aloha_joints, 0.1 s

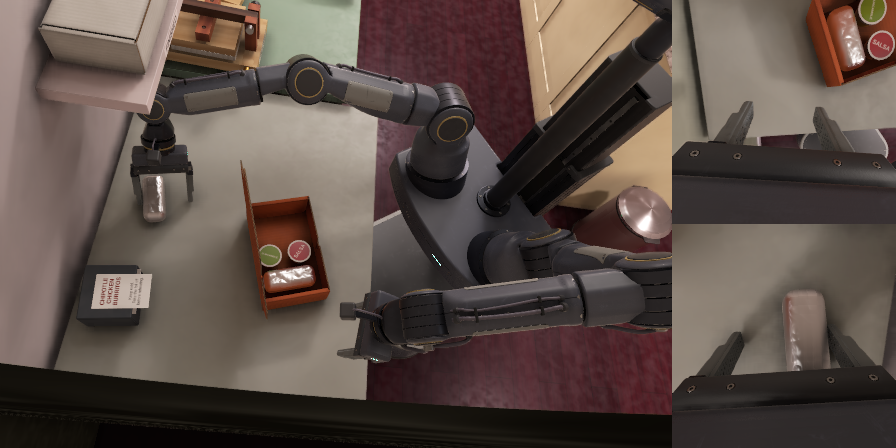R joints 25 70 23 22 -10 80 -93, 700 -349 22, 23 47 -85, 95 -32 8, 97. L joints -4 22 11 98 -18 48 -20, 509 125 152, 26 -23 -94, -67 -75 0, 70. Torso joints 394. Base. Camera 737 200 1027, -32 -29 -90, -86 49 15
[-0.064, 0.390, 0.190, 1.702, -0.314, 0.846, -0.357, 0.64, 0.441, 1.223, 0.410, 0.378, -0.172, 1.389, -1.625, 0.88, 0.394, 0.000, 0.000, 0.000]

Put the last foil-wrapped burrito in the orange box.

[-0.064, 0.391, 0.190, 1.702, -0.314, 0.846, -0.357, 0.64, 0.440, 1.225, 0.406, 0.382, -0.170, 1.427, -1.609, 0.86, 0.394, 0.000, 0.000, 0.000]
